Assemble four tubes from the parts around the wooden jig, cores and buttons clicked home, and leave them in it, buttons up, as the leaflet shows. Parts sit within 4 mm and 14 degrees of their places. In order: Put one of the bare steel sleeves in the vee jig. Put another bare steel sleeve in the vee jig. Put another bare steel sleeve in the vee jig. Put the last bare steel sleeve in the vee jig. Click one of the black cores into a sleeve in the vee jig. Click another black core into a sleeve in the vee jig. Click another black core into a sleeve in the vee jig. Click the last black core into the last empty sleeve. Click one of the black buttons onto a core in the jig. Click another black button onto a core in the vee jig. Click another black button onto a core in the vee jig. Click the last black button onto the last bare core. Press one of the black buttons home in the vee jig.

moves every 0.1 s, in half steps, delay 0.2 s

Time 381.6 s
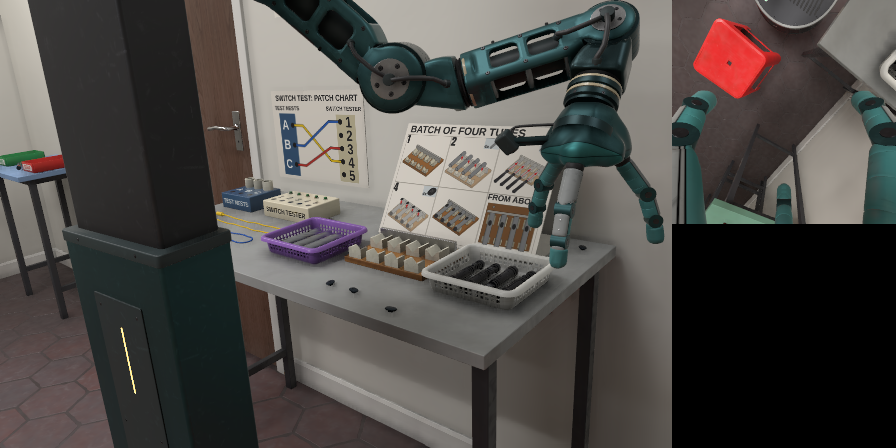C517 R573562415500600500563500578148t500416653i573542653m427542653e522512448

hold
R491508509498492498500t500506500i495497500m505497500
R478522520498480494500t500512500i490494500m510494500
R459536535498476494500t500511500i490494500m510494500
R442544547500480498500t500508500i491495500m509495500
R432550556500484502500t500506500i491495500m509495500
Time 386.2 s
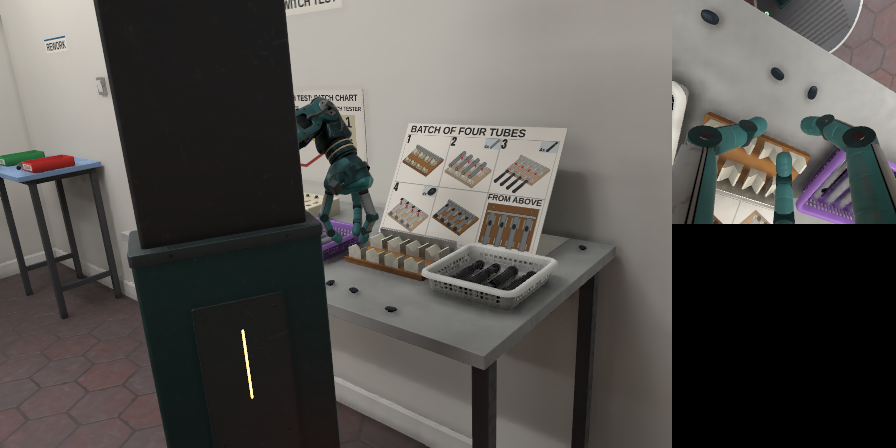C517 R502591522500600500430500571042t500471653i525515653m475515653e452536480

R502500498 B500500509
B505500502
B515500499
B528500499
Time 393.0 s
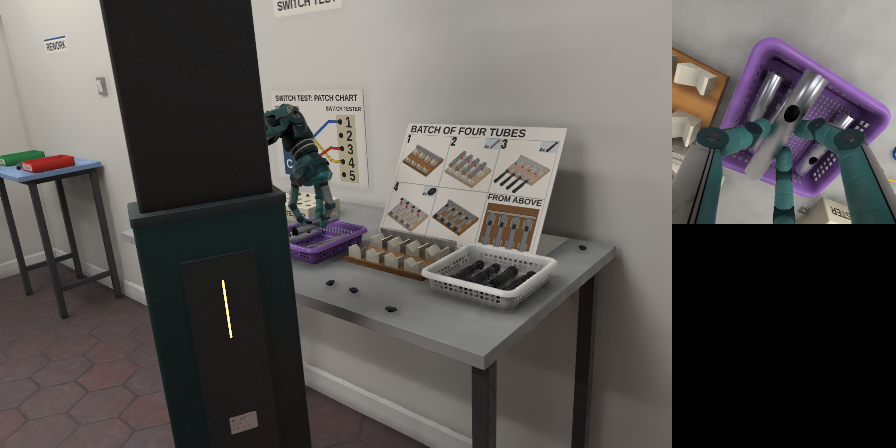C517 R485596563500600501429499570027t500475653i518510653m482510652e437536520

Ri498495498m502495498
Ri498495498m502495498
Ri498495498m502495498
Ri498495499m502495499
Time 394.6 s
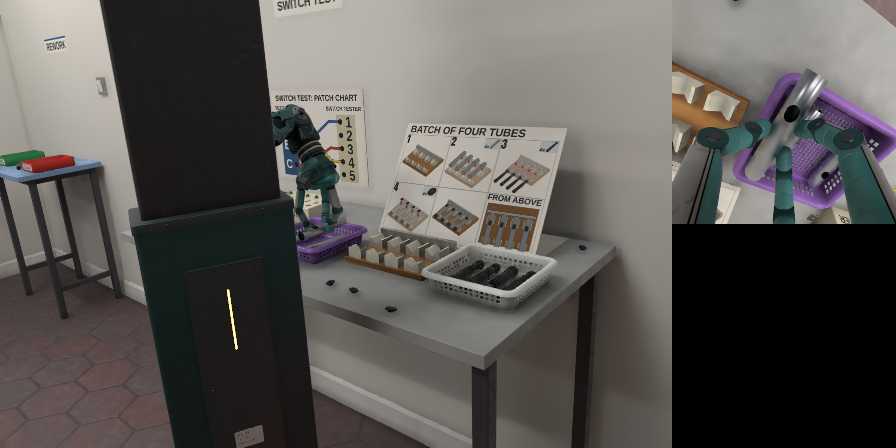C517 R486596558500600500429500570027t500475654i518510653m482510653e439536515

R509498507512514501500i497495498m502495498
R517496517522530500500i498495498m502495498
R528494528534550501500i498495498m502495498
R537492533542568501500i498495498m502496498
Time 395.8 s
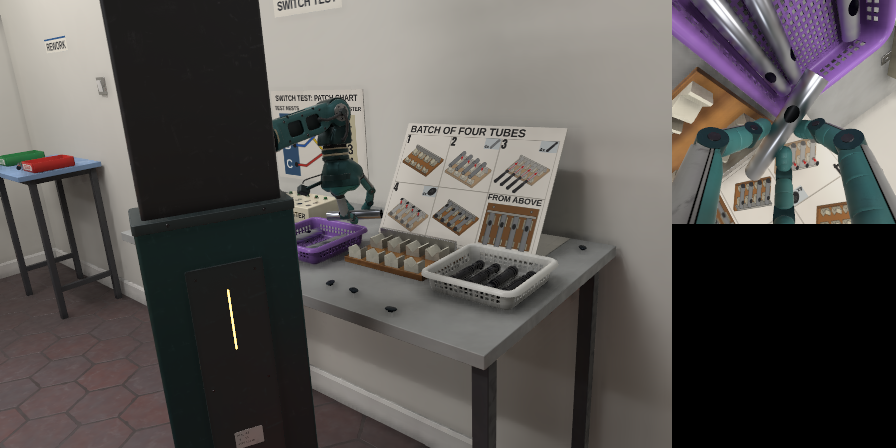C517 R509592569529584545540446574027t500476654i518510653m482510653e448534516

R547492486520570518500i498495498m502495498
R545492484518570521500i498495499m502496499
R541494483516572525500i498495499m502496499
R534496479514574529500i498495499m502496499
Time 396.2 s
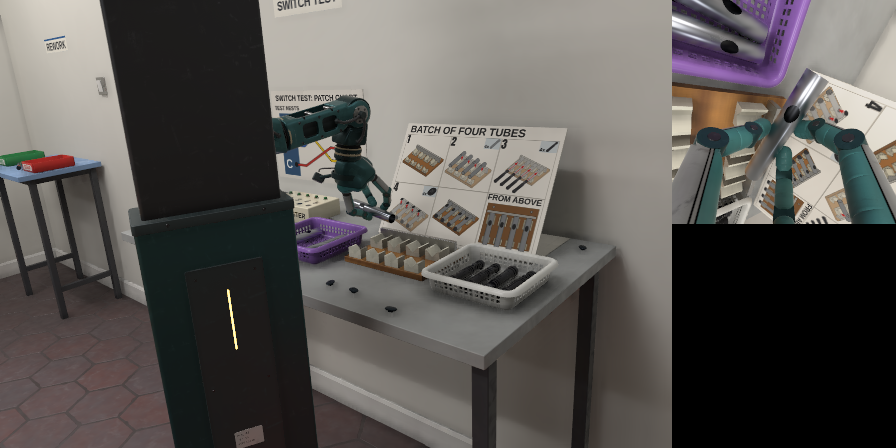C517 R519590567540583540574445540027t500476654i518510652m482510652e452533516

R528498478513576535500i497495498m502495498
R518504476510578543500i497495498m502495498
R500514474504576552500i497495498m502495498
R480524472499570560500i498495499m502496499
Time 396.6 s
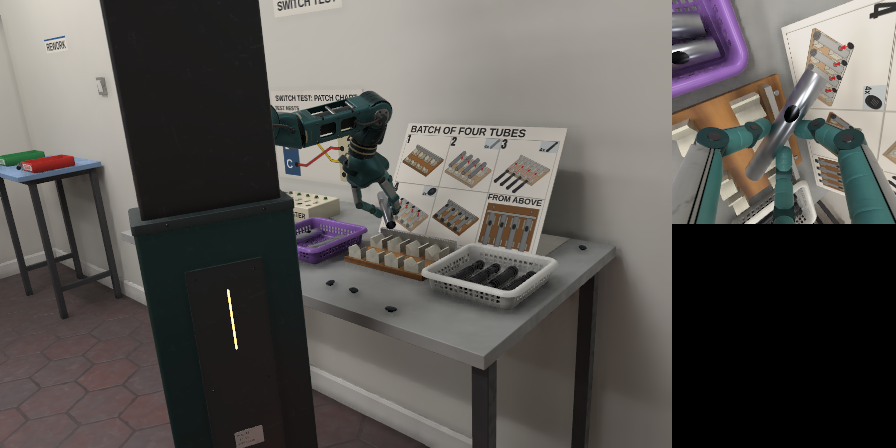C517 R526590561536590524593469481027t500476654i518510652m482510652e462530517

R462528473495560563500i498495498m502496499
R454530476493550561500i498495498m502496499
R460524481494534549500i497495498m502495499
R473516488497522532500i498495499m502495499
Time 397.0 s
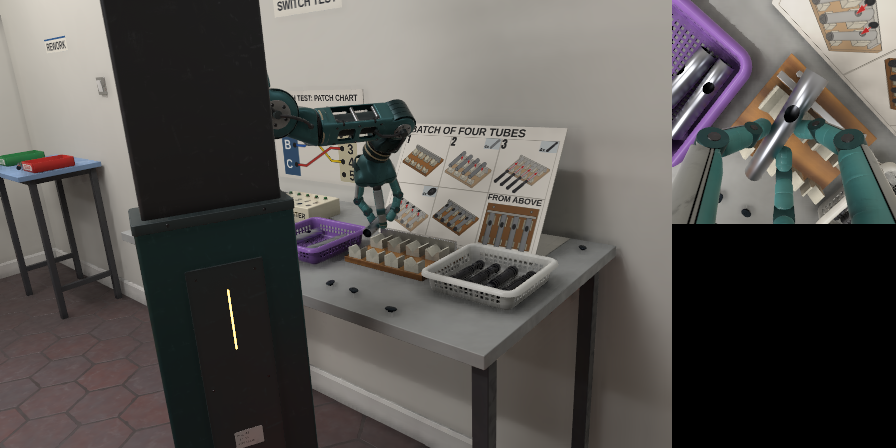C517 R518596556500599512580507440027t500476654i518510652m482510652e471526517

R486508495499510516500i498495499m502495499
Ri498495498m502495498
Ri497495498m502495498
Ri497495498m502495498
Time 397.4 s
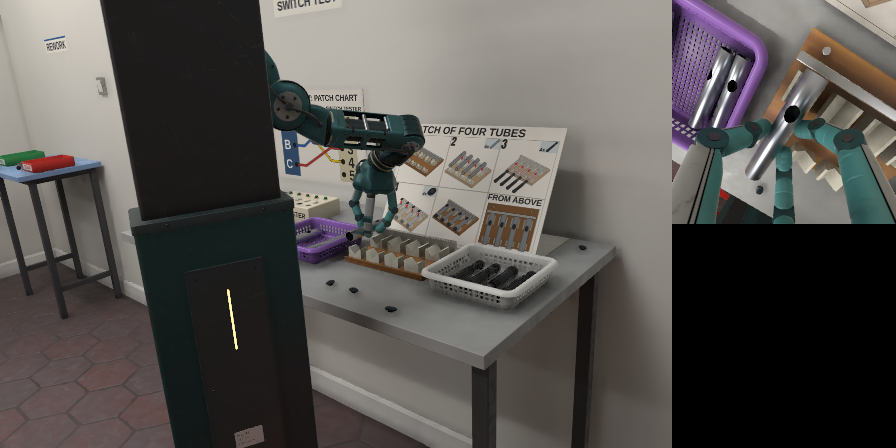C517 R514599554486598511571518432027t500476654i518510653m482510653e475523517

Ri498495499m502496499
Ri498495499m502496499
Ri498495499m502496499
Ri497495498m502495499
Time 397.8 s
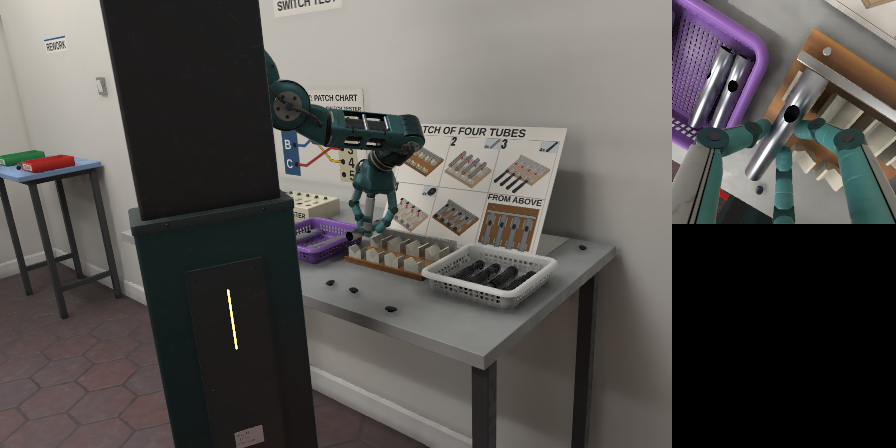C517 R514599554486598511571518432027t500476654i518510653m482510653e475523517

Ri497495498m502495499
Ri497495498m502495498
Ri498495498m502495498
R500514498500502498500i498495498m502495498
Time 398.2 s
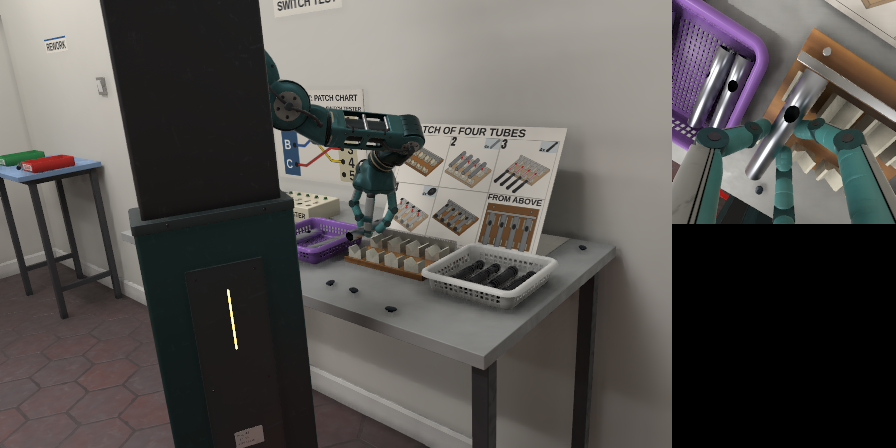C517 R514599554486598511572518432027t500476654i518510653m482510653e475524517

R498532498498502496500i498495498m502496498
R498538498498502496500i498495499m502496499
R500530500i498495499m502496499
R500518500i498495499m502496499
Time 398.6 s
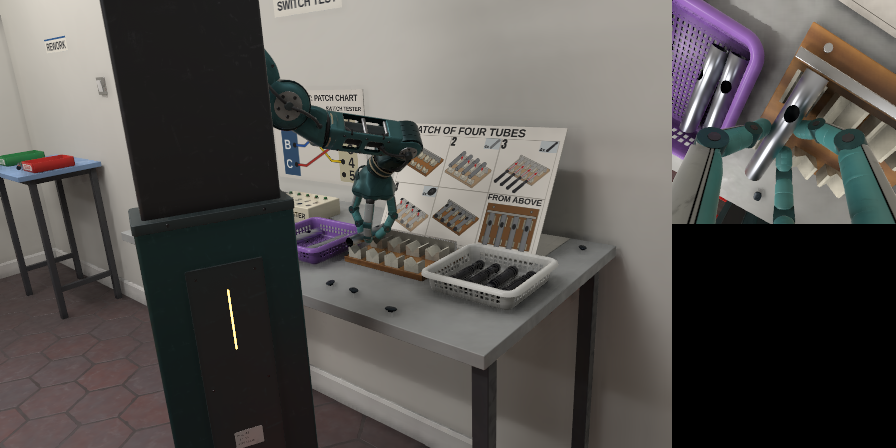C517 R514604554488599510571515431027t500476654i518510652m482510652e476523517

Rt500508497i494497497m505497498
Rt500506497i497498498m503498498
Rt500502498i502501500m498501500
R498502500t500499499i506504501m493504501
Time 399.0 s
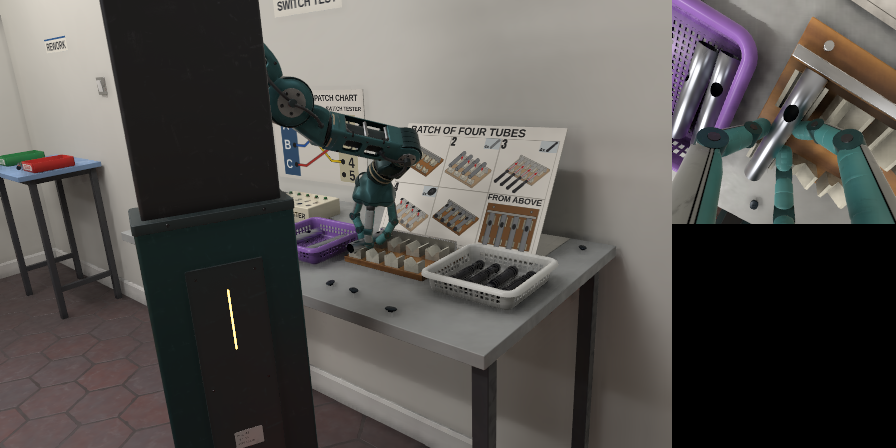C517 R514606554489599510571515431025t500475654i516509652m484509652e477522517

Rt500499499i508504501m492504501
Ri509505502m491505502
Rt500500499i510506502m490506503
Ri510506502m489506503
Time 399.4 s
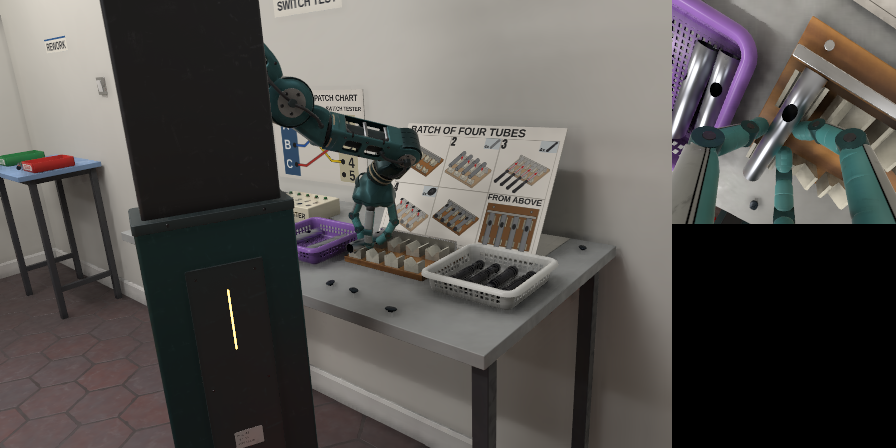C517 R514606554489599510571515431028t500472653i517510651m483510650e477522517

Ri511506503m488507504
Ri512507504m487507504
Rm486508504
Ri514508504m485508504
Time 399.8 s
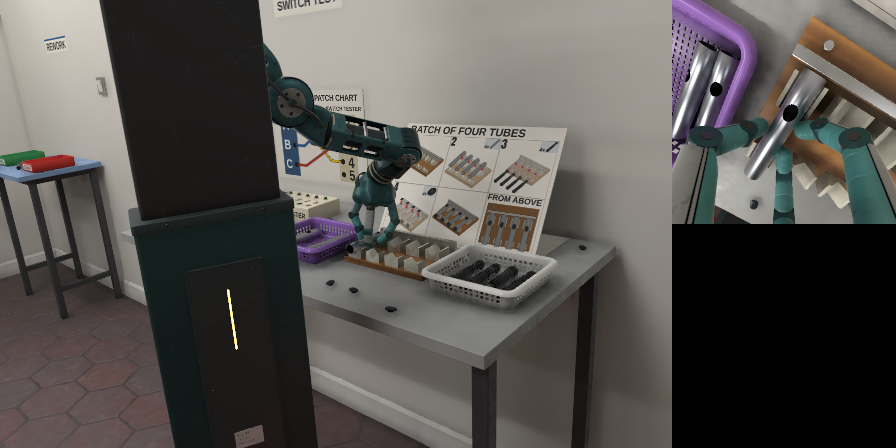C517 R514606554489599510571515431030t500472652i519511650m482511650e477522517

Rm484509504
Ri516509505m483510505
Ri517510505m482510505
Ri518510505m481511505
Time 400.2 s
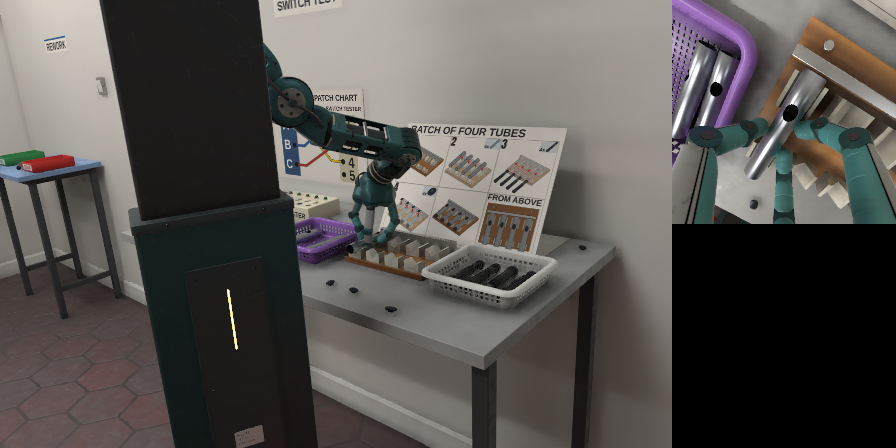C517 R514606554489599510571515431030t500472652i519511650m482511650e477522517

Ri519511505m480512505
Ri520511506m479512506
Ri521512506m477513506
Ri522513506m476514506
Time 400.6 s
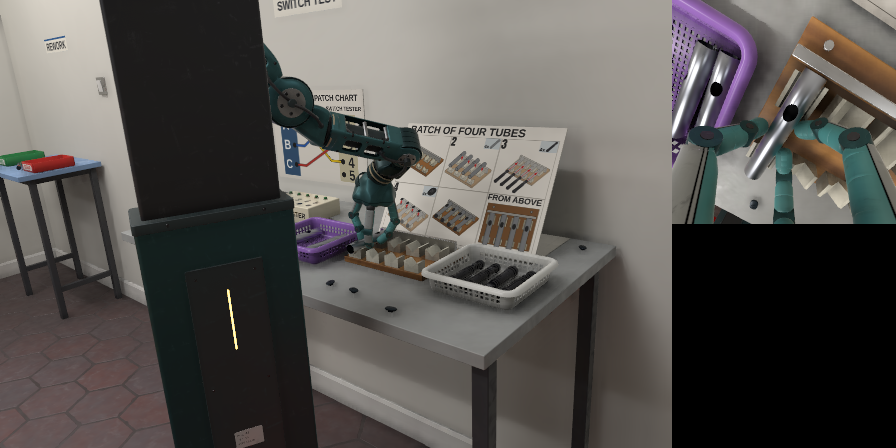C517 R514606554489599510571515431030t500472652i519511650m482511650e477522517

Ri523513506m475514506
Ri524514506m474515506
Ri525515505m473516505
Ri526515505m472516505
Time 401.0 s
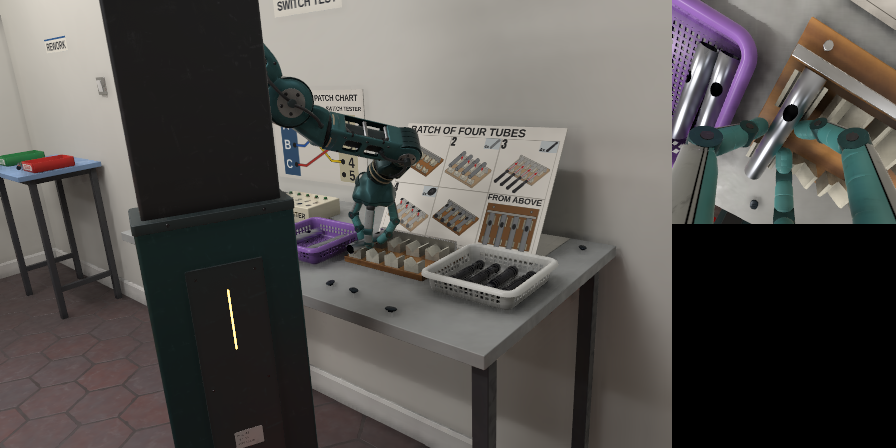C517 R514606554489599510571515431030t500472652i519511651m482511651e477522517

Ri527516505m471517505
R498498500i528516505m470518505
R500488498i530517505m469518505
R500478498i531518505m467519505
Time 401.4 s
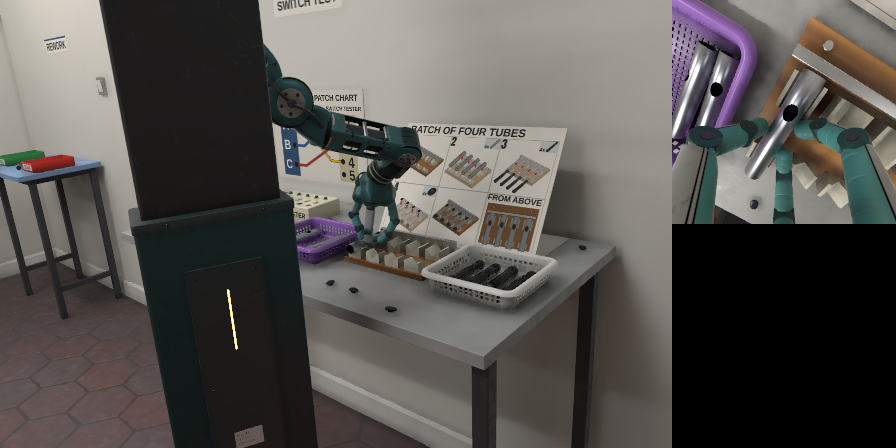C517 R514606554489599510571515431030t500472652i519511651m482511651e476523517

R502470496m466520505
R498462500i529517503m467519504
R488462505i498499499m505497499
R470464525498500498500t500496500i489494496m512493496
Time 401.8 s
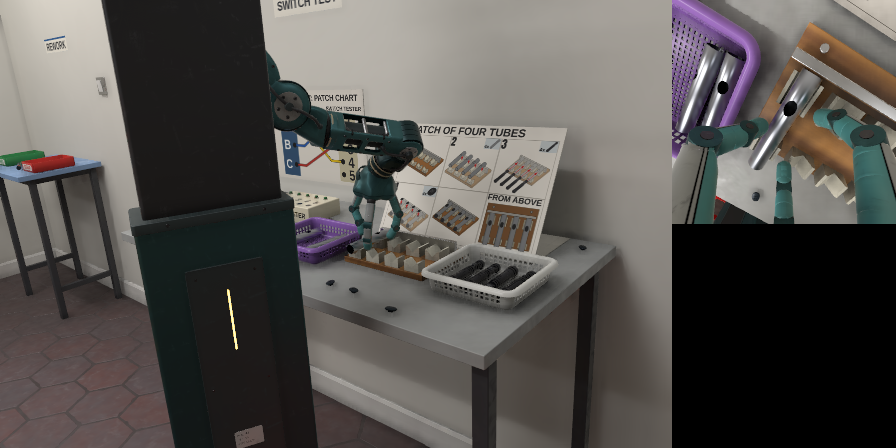C517 R514601553489599510571515431075t500472652i546527656m451528656e474524516

R440482547496500496500t500498500i511507496m488507496
R415498563494502495500i512507498m486508498
R407502568493502493500i505503499m493504499
R407500568495500492500i492495499m507496499
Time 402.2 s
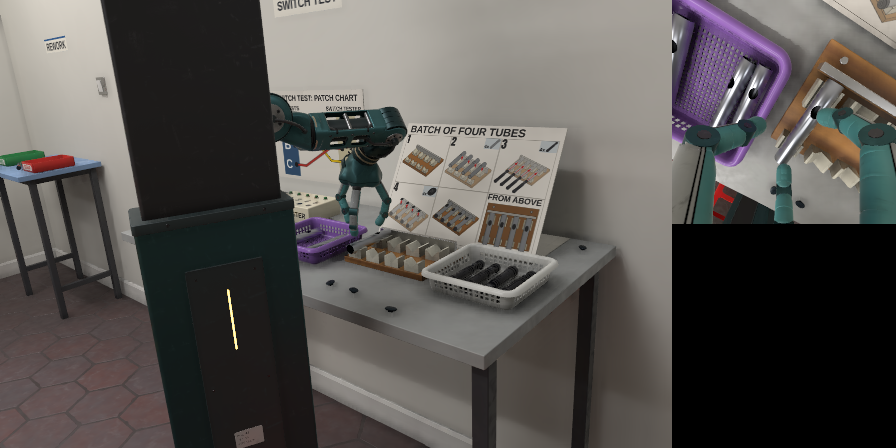C517 R503596562492599507571511430082t500470652i550529653m448530653e461530517

R409500568496500494500i490494499m509495499
R411502567496502494500i490494500m510494500
R413502567496502494500i490494500m510494500
R424502556496500496500i490494500m510494500
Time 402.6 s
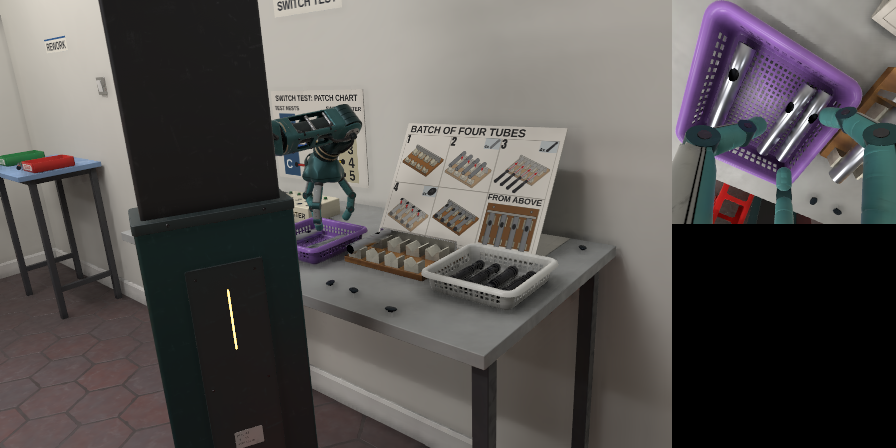C517 R484596577497600503571504429068t500470652i541523652m456525652e449533519

R443500543498500496500i490494500m510494500
R464500525i491495500m510494500
R485500511i496498500m509495500
R498500502i497498500m505497500
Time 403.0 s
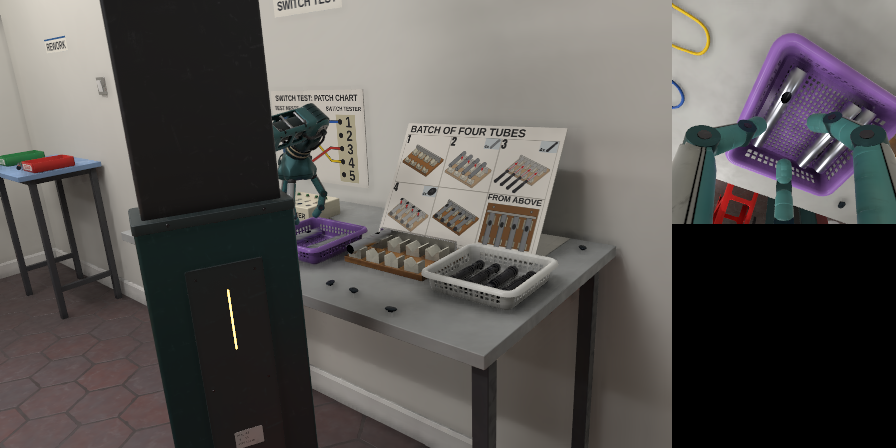C517 R471596586501600500571499429050t500470652i529517652m468518653e444534521

Ri499499500m501499500
Rt500504499i494497498m504498498
Rt500499500i499500500m501500500
Rt500502500i497498499m505497499
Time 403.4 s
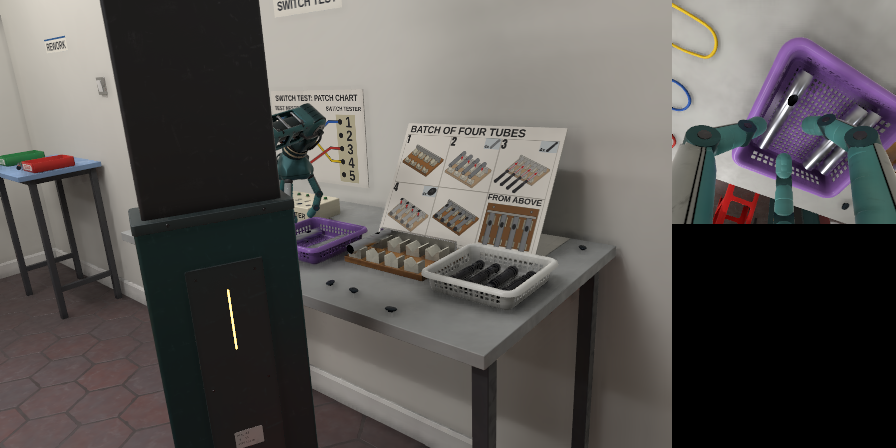C517 R471596586500600500571500429042t500471652i525515652m474515652e444534521

Rt500499501i502501501m500500501
hold
hold
hold
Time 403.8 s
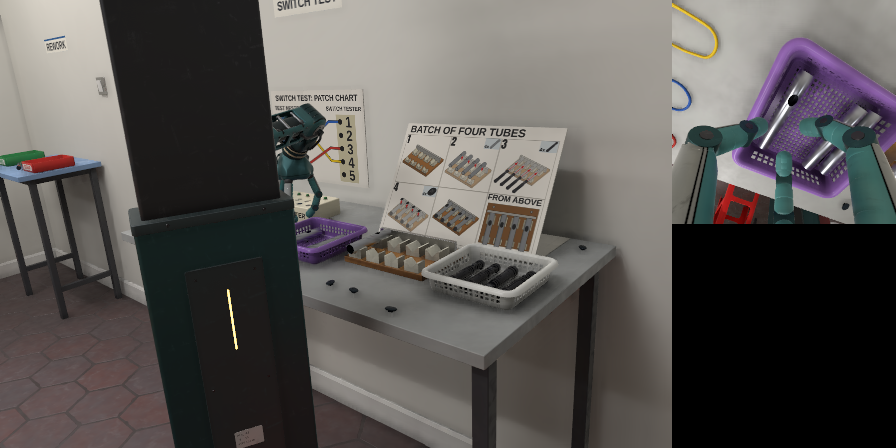C517 R471596586500600500571500429039t500471652i524514652m476514652e444534521

hold
hold
hold
hold
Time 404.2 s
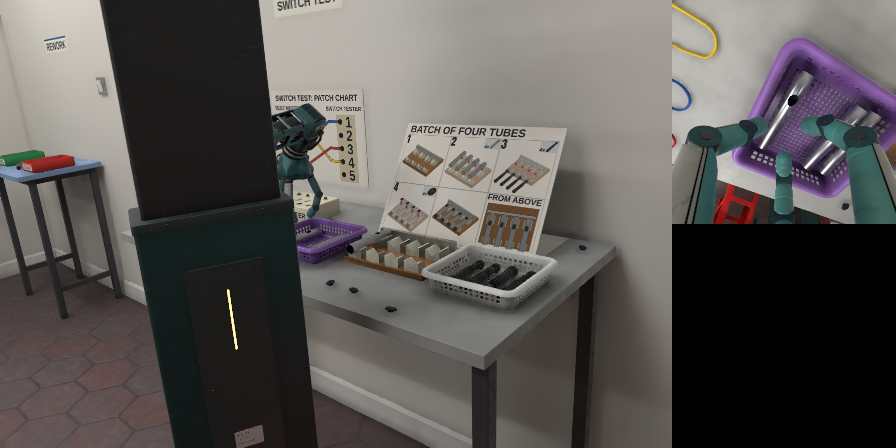C517 R471596586500600500571500429041t500471653i525515652m475514652e444534521

hold
hold
hold
hold
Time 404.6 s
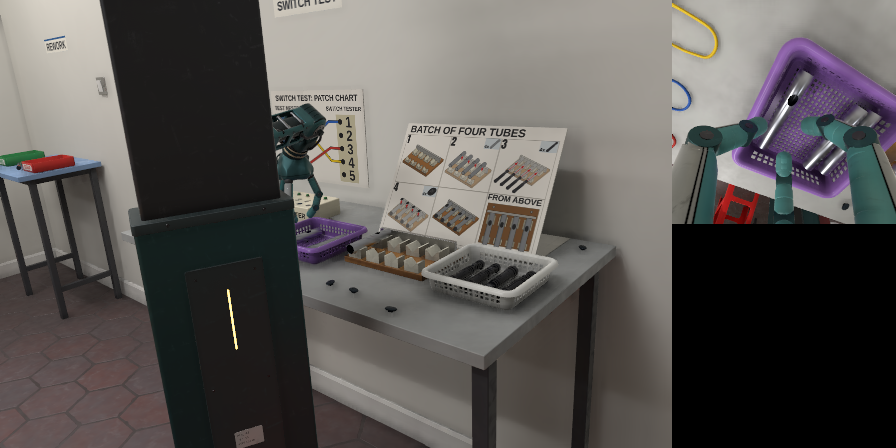C517 R471596586500600500571500429041t500471653i525515652m475514652e444534521

hold
hold
hold
hold
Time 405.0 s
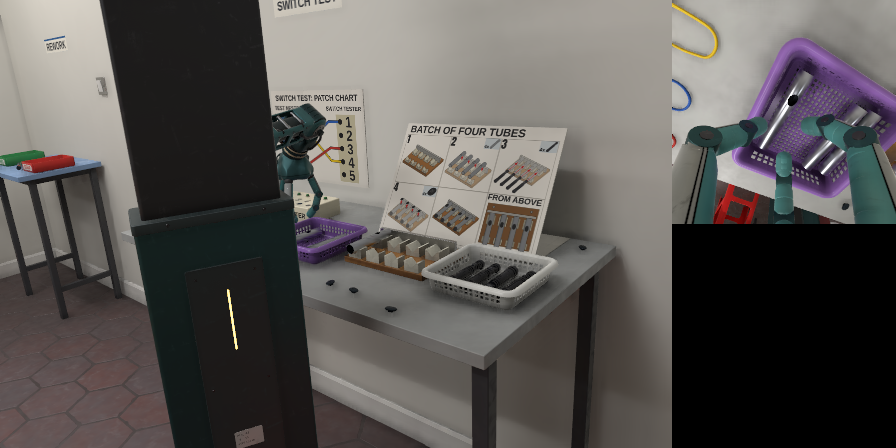C517 R471596586500600500571500429041t500471653i525515652m475514652e444534521

hold
hold
hold
hold
